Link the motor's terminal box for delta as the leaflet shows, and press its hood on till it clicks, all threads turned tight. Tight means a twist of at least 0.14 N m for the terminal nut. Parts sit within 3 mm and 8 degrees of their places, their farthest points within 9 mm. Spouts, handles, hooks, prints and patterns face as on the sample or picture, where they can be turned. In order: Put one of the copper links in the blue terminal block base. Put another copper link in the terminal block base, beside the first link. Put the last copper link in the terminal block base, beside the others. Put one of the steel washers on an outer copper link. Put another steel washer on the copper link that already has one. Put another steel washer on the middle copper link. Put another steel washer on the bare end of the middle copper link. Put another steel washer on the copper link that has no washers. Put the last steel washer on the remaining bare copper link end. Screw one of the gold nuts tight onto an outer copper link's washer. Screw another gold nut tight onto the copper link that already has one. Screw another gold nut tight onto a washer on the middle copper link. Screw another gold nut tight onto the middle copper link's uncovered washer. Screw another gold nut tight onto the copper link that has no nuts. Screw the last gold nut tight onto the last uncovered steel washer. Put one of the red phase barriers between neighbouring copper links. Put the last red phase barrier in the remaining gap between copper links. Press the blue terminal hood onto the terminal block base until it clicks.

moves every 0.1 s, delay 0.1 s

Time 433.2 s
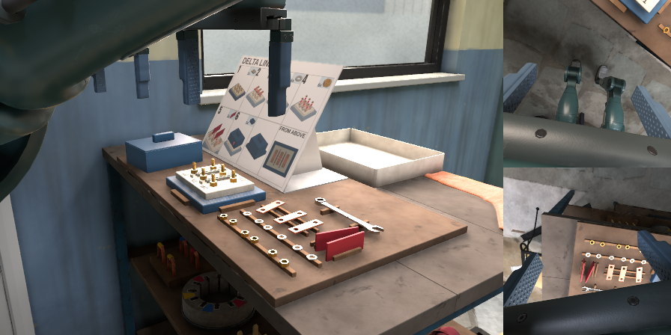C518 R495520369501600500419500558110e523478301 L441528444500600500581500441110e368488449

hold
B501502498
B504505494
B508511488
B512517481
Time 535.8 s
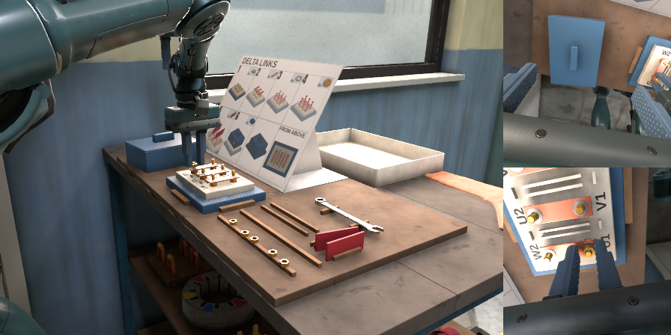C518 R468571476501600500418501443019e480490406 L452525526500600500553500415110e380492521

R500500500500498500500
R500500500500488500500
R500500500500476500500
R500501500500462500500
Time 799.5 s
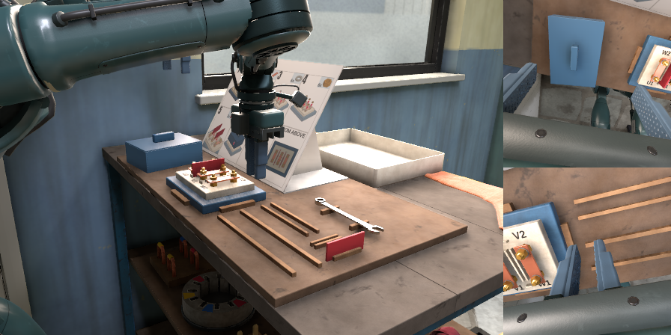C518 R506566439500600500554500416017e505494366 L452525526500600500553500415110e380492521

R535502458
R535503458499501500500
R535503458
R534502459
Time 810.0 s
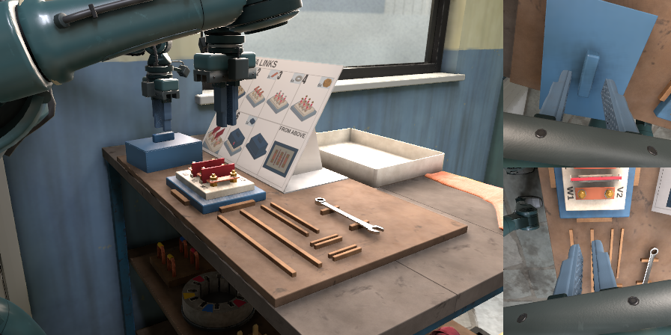C518 R489542447500600501566499575012e502489372 L441562526500600500563500423036e366506523

R503494490499481500500
R503494490500481500500
R504494490500481500500
R504494490500481500500
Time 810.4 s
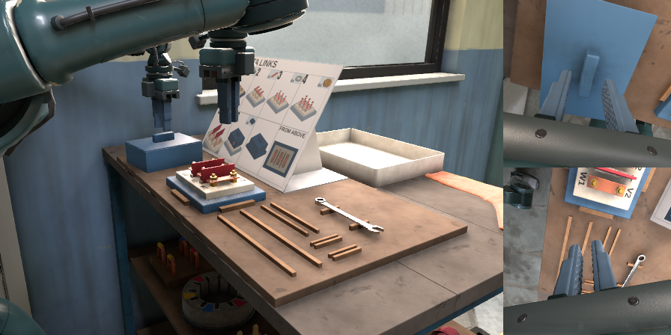C518 R490539442500600500543500590012e504489368 L441563526500600500563500423036e366506523

R503495490500481501500
R503495490500481501500
R503495490500481500500
R503494491500481500500
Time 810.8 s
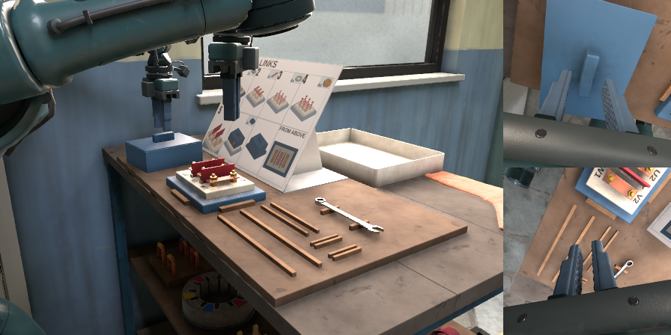C518 R492537438500600500516500599012e505490364 L441562526500600500563500423036e366506523

R504494490499481500500
R504494490499481500500e501498490
R503495490500480500500e501498489
R503495490500481500500e501499490
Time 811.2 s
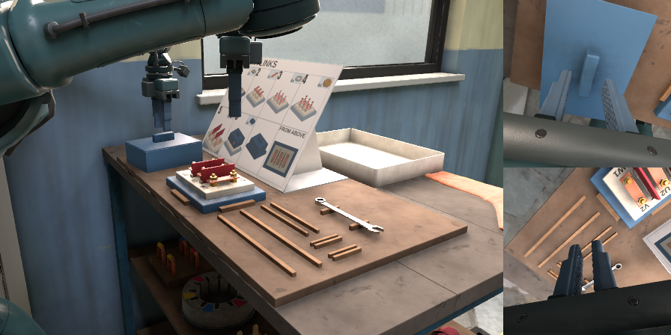C518 R493534434500600500488500599012e505489360 L441562526500600500563500423036e366506523

R504494490500481500500
R504494491500481500500
R503494490500481500500
R503495490500481500500
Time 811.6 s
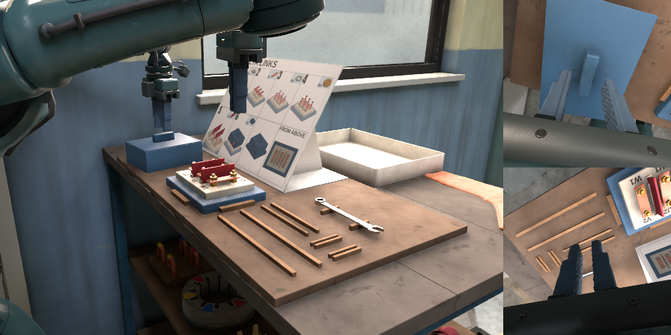C518 R495532430500600500461500592012e506489356 L441562526500600500563500423036e366506523

R504494490500481500500
R504495490500481500500
R503495491500481500500
R503494490500481500500
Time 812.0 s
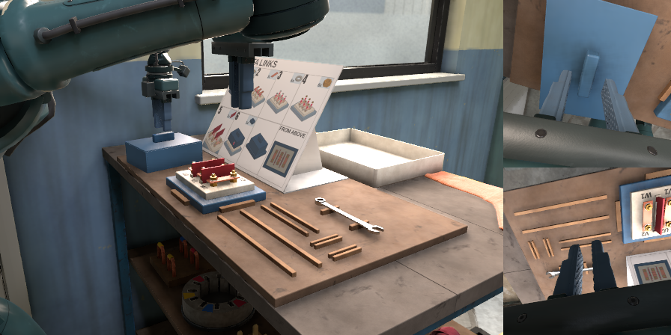C518 R496529425500600500437500578012e506490352 L441562526500600500563500423036e366506523

R503494490499481500500
R504495491500483500500
R503496492500484500500
R502496493500487500500
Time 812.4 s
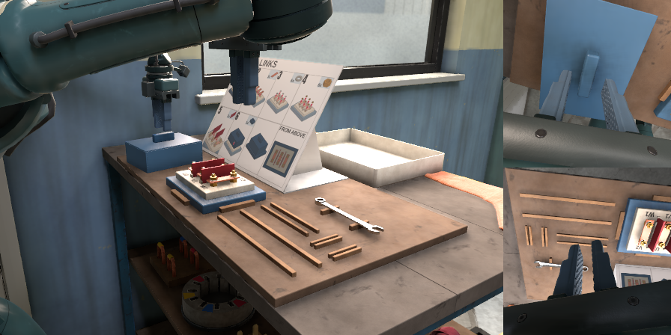C518 R498527422500600500419500559012e506491349 L441562526500600500563500423036e366506523

R502497495500490501500
hold
R500500499499499500500
hold
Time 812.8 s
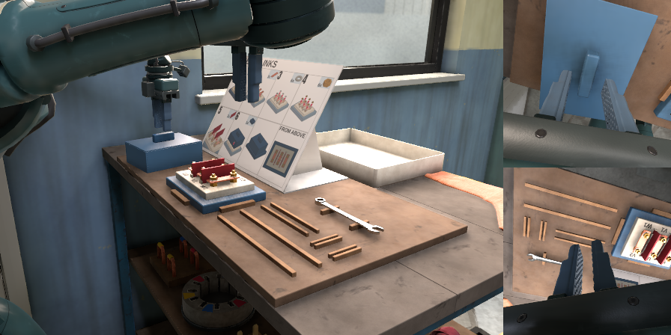C518 R498526420500600500413499548012e506491348 L441562526500600500563500423036e366506523

hold
R501499499500499500500
R501499498500497500500
Re499497497
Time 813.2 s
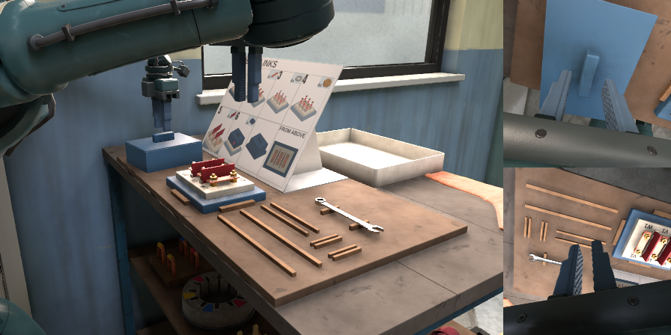C518 R498526419500600499412500548012e506491348 L441562526500600500563500423036e366506523

hold
hold
hold
L501504500
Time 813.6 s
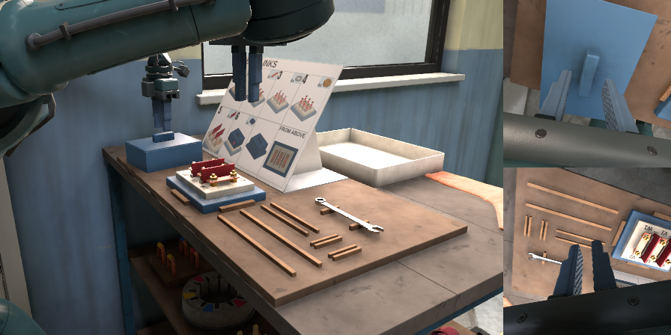C518 R498526419500600499411500546012e506490347 L441562526500600500563500423036e366506523

L501509499
L500514499
L500516500
L500513500
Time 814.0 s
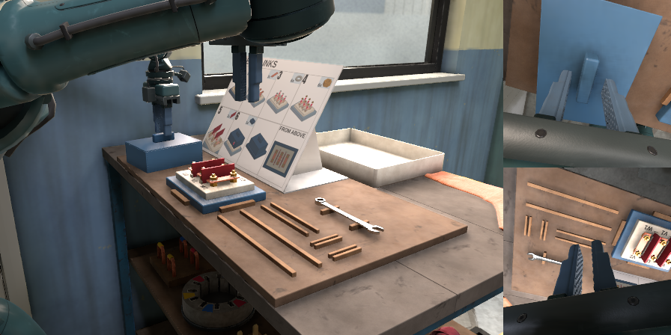C518 R498526419500600499411500546012e506490347 L441567526500600500563500423036e367508523

L500509500
hold
hold
L500500500
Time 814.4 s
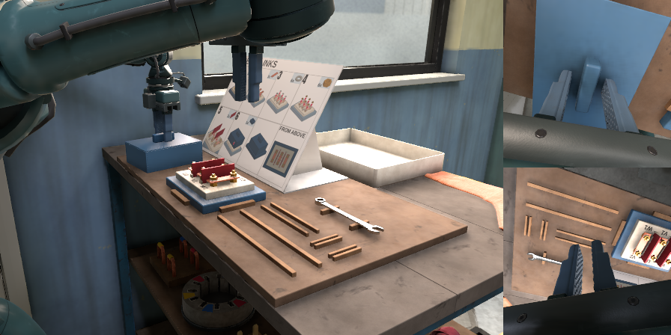C518 R498526419500600499411500546012e506490347 L441570526500600500563500423036e367508523

L500500500500500500464
hold
hold
hold
hold
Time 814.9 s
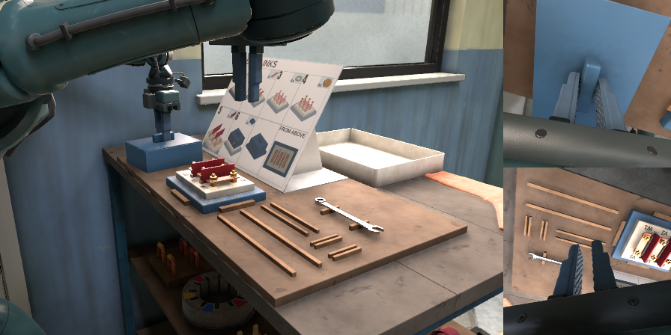C518 R498526419500600499411500546012e506490347 L441570526500600500563500423015e367508523

hold
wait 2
L500495500
L500489500
L500479500500497500500
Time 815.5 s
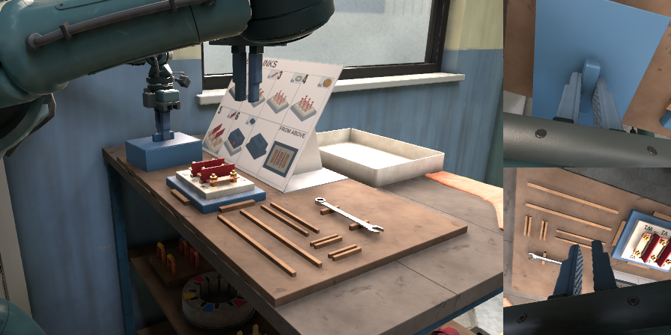C518 R498526419500600499411500546012e506490347 L441569526500600500563500423015e367508523

L500471499500493500500
L503467497500488500500
L505467492500483500500
L510474484500481500500
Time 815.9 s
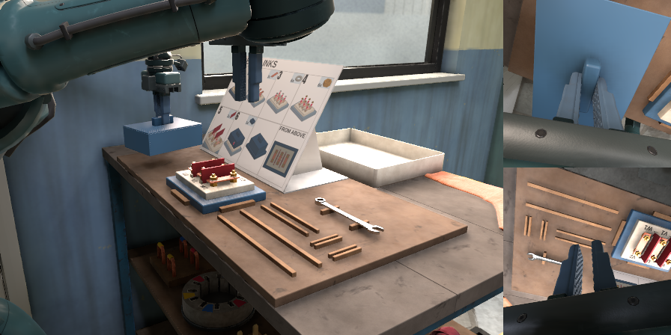C518 R498526419500600499411500546012e506490347 L442555525500600500575500434015e368504523

L515481476500481500500e517489499
L518489472500481500500
L519495470500481500500
R500500500 L520498469499481500500
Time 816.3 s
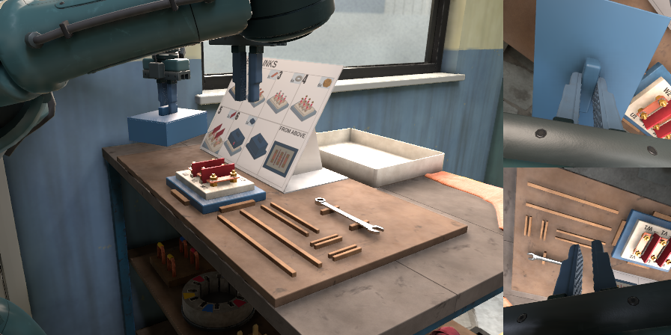C518 R498526419500600499411500546012e506490347 L449550514500600500591500458015e376501523

L520499469499480500500
L519500469500480500500
L519500469500481500500
L520500469500481500500
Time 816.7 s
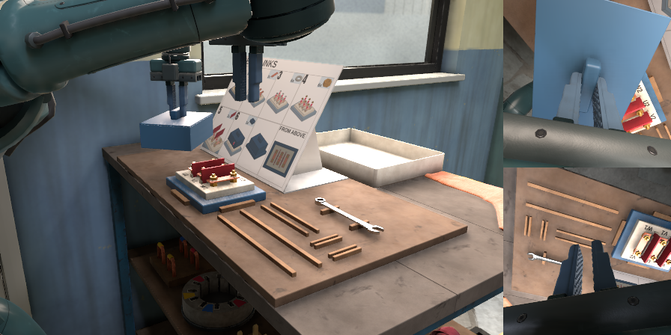C518 R498526419500600499411500546012e506490347 L457550502500600500598500481015e384500522

L520500469500480500500
L519500470500481500500e527492490
L519499469500481500500e527493489
L519499469500480500500e527496488
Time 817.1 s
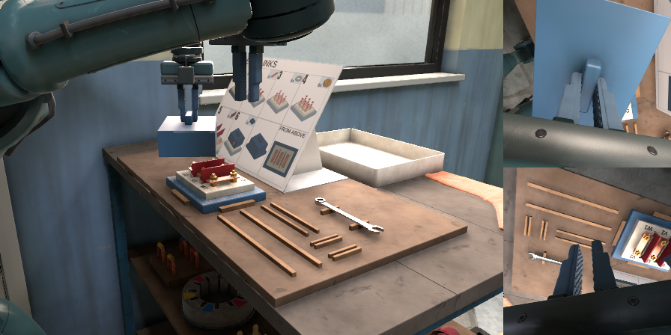C518 R498526419500600499411500546012e506490347 L467550488500600500599500513015e398498517

L519500469500480500500e527499487
L519501471500481499500e526498486
L518503471500482499500e525498485
L516506475500484500500e522499486
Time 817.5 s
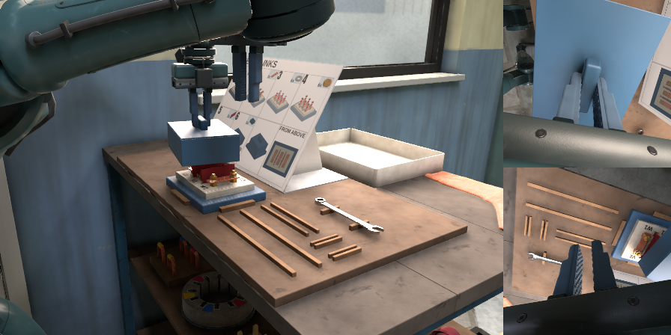C518 R498526419500600499411500546012e506490347 L475550475500600500592500540015e410497511

L513509479499486500500
L508516487499491500500
L504520494500495500500
L502517498
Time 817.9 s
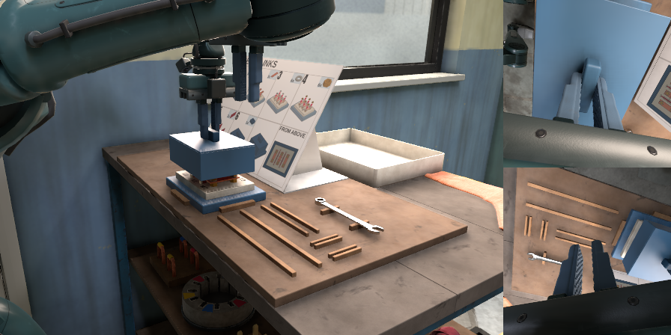C518 R498526419500600499411500546012e506490347 L479556469500600500585500553015e415499508

L500511500
L500505500
hold
hold
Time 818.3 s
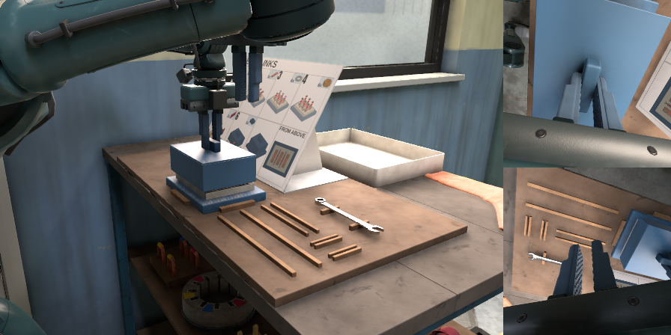C518 R498526419500600499411500546012e506490347 L479560469500600500585500553015e415501508

hold
L500500501
L501502503
L502503504
L502504503501500500500
L501505501
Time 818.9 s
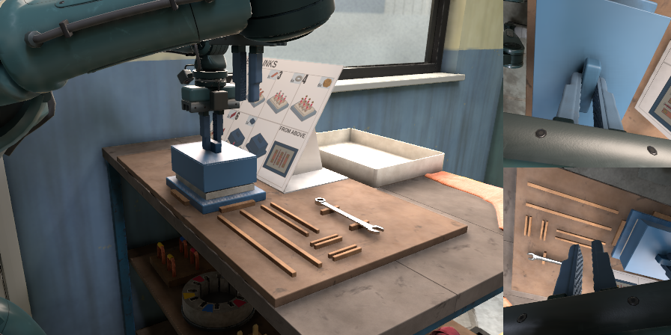C518 R498526419500600499411500546012e506490347 L480560470500600500585500553015e415501508

L500506500
L500505500
L500505500
L500505500
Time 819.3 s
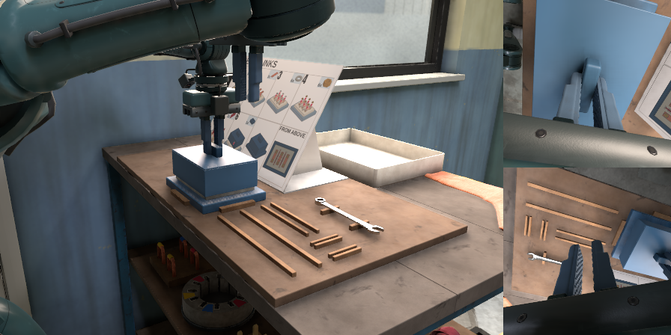C518 R498526419500600499411500546012e506490347 L480563470500600501585500553015e416502508

L500506500
L500505500
L500505500
L500507500
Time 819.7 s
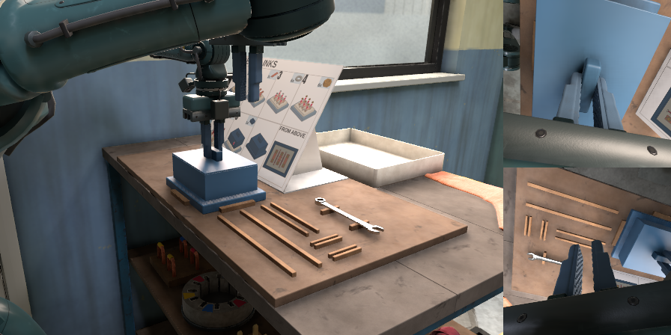C518 R498526419500600499411500546012e506490347 L480565470500600501585499553015e416503508

L500510500500500500500
L500511500
L500514500
L500516500
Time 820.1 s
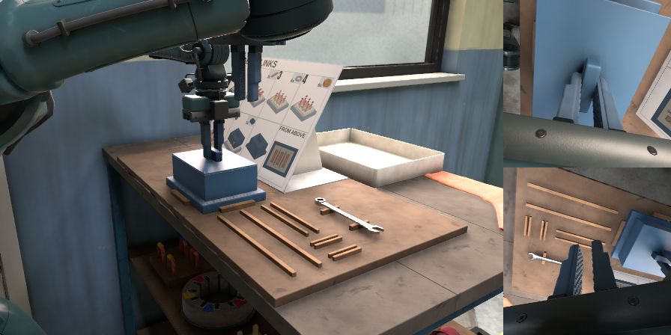C518 R498526419500600499411500546012e506490347 L480565470500600500585499553015e416504508

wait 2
L500512500
L500508500
L500504500
L500500500
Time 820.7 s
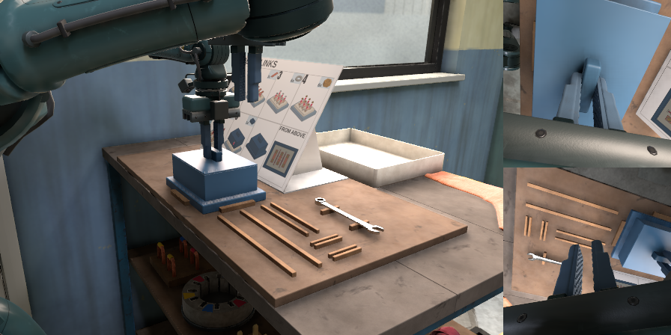C518 R498526419500600499411500546012e506490347 L480565470500600500585499553015e416504508

L500499500
L501497500
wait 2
L500500500
hold
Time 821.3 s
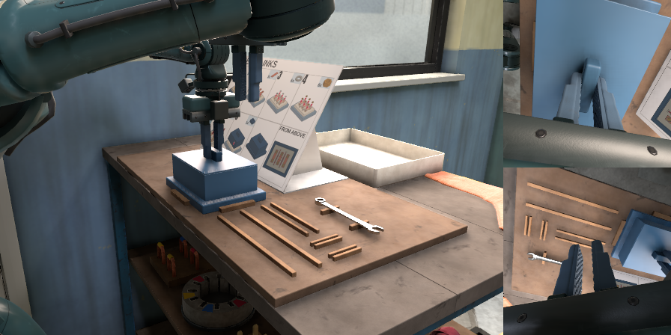C518 R498526419500600499411500546012e506490347 L480565470500600500585499553015e416504508

hold
hold
L500500500500500500521
hold
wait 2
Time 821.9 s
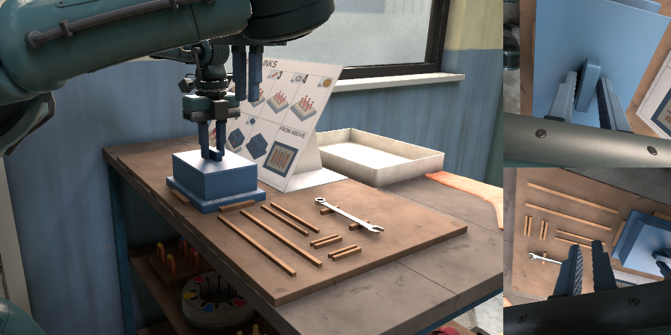C518 R498526419500600499411500546012e506490347 L480565470501600500585499553030e416504508

hold
hold
L500498500
L500493500
L500486500
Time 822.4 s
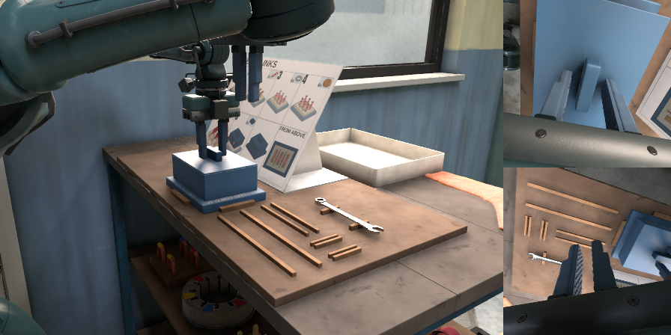C518 R498526419500600499411500546012e506490347 L480564470500600500585499553036e415503508

L500479500
L500473500
L500468500
L500469500
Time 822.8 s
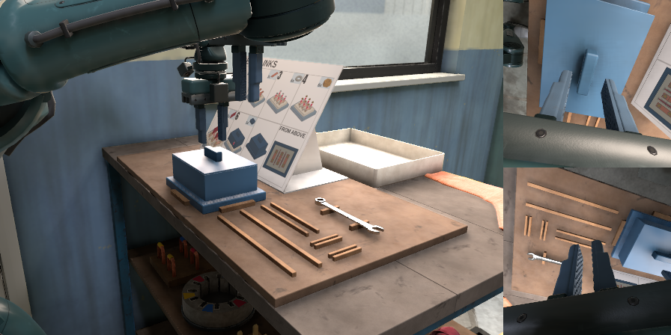C518 R498526419500600499411500546012e506490347 L480553470501600500585499553036e415498508

L500474500
L500480500
L500487500
L500492500
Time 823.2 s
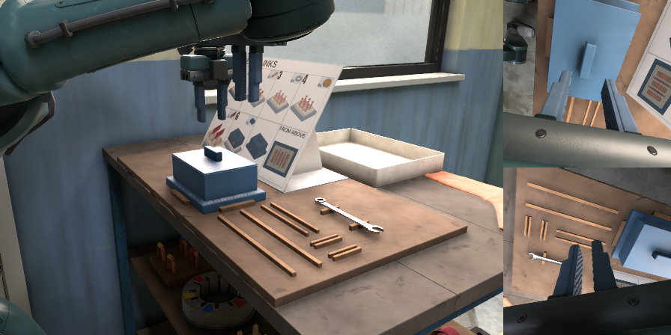C518 R498526419500600499411500546012e506490347 L480544470501600500585499553036e415494507

hold
hold
hold
hold
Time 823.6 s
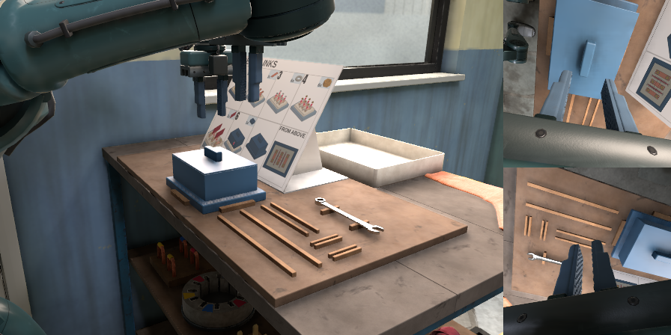C518 R498526419500600499411500546012e506490347 L480543470501600500585499553036e415494507

hold
hold
hold
hold
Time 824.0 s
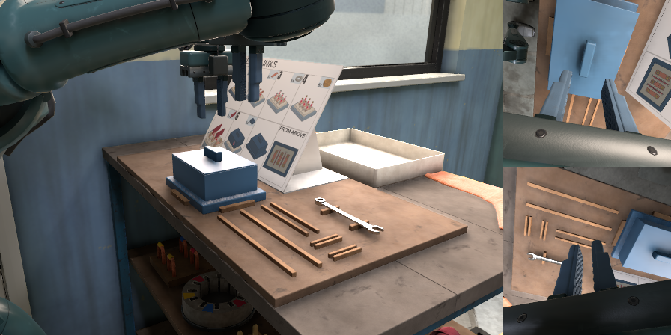C518 R498526419500600499411500546012e506490347 L480543470500600500585500553036e415494507

hold
hold
hold
hold
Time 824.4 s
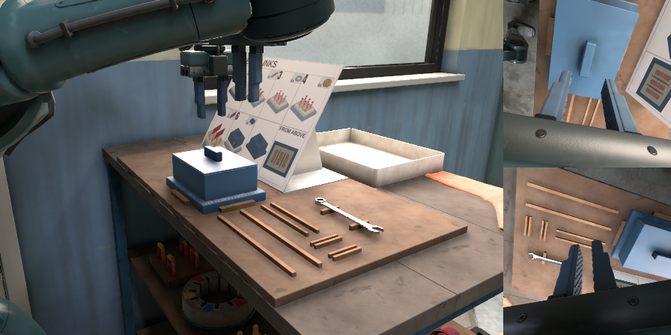C518 R498526419500600499411500546012e506490347 L480543470500600500585500553036e415494507

done
